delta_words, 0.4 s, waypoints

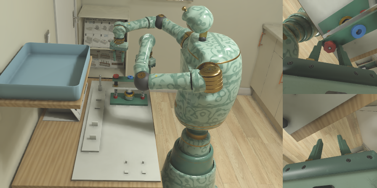R -94 823 1873, 1 100 1, -98 0 21, 42. L 69 789 1584, 0 100 0, -76 0 65, 43. Base. Camera 964, 3 50 87, 100 -7 0

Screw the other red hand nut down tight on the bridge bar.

R right 0 L near 1 ccw 52 B500500500
